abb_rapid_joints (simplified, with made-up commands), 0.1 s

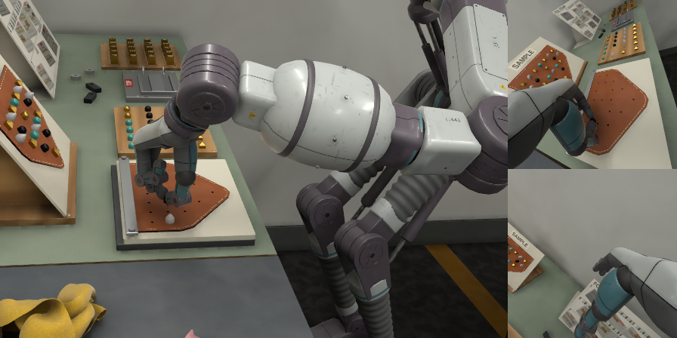R joints 109 36 -39 104 54 -111 43, 773 -186 1200, 0 0 -100, 100 0 0, 119, tips 21 -14 152, 30 130 154, 6 130 155. L joints 66 56 -26 93 88 -81 -49, 714 392 823, -1 4 -100, -38 92 5, 0, tips 24 -43 134, 27 -70 136, 9 -55 79. Torso joints 375. Camera 1036 1355 1357, -40 -81 -42, -91 41 8
T_ROB_R: MoveAbsJ [108.8,36.0,-39.5,104.1,54.0,-110.9,43.3], v10, fine, tool0;
T_ROB_R: g_MoveTo 119.0;
T_ROB_R: Set_thumb [21.3,-13.6,151.9];
T_ROB_R: Set_index [29.9,129.6,153.6];
T_ROB_R: Set_middle [5.7,130.2,154.5];
T_ROB_L: MoveAbsJ [66.0,55.7,-26.0,93.2,88.0,-80.8,-48.9], v10, fine, tool0;
T_ROB_L: g_MoveTo 0.0;
T_ROB_L: Set_thumb [23.7,-42.6,133.5];
T_ROB_L: Set_index [27.1,-69.8,135.9];
T_ROB_L: Set_middle [8.8,-55.2,79.2];
Set_torso [374.8];

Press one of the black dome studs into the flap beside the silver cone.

T_ROB_L: MoveAbsJ [66.0,55.7,-26.0,93.3,88.0,-80.7,-48.8], v10, fine, tool0;
T_ROB_L: Set_thumb [25.0,-51.0,129.5];
T_ROB_L: Set_index [28.1,-62.4,132.2];
T_ROB_L: Set_middle [8.8,-55.3,79.0];
